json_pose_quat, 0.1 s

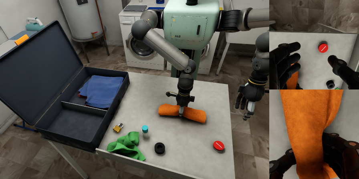R 492 43 39, -1 -1 -100, -100 -1 1, 27, tips 0 -28 144, 23 17 147, 0 17 146, -23 17 147. L 565 313 208, 19 1 -98, 98 0 19, 52, tips 0 36 145, 23 -34 146, 0 -34 146, -23 -34 146. Base. Camera 1142 62 853, -65 -30 -70, -32 94 -10
{"right": {"position": [0.492, 0.043, 0.039], "rotation": [0.006, 0.711, -0.704, -0.002], "gripper": 0.027, "thumb": [0.000, -0.028, 0.144], "index": [0.023, 0.017, 0.147], "middle": [0.000, 0.017, 0.146], "ring": [-0.023, 0.017, 0.147]}, "left": {"position": [0.565, 0.313, 0.208], "rotation": [0.067, 0.703, 0.704, 0.071], "gripper": 0.052, "thumb": [0.000, 0.036, 0.145], "index": [0.023, -0.034, 0.146], "middle": [0.000, -0.034, 0.146], "ring": [-0.023, -0.034, 0.146]}, "base": [0.000, 0.000, 0.000]}

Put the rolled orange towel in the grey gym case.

{"right": {"position": [0.494, 0.041, 0.064], "rotation": [0.000, 0.711, -0.704, 0.004], "gripper": 0.026, "thumb": [0.000, -0.027, 0.144], "index": [0.023, 0.016, 0.146], "middle": [0.000, 0.015, 0.145], "ring": [-0.023, 0.017, 0.146]}, "left": {"middle": [0.000, -0.034, 0.147]}}
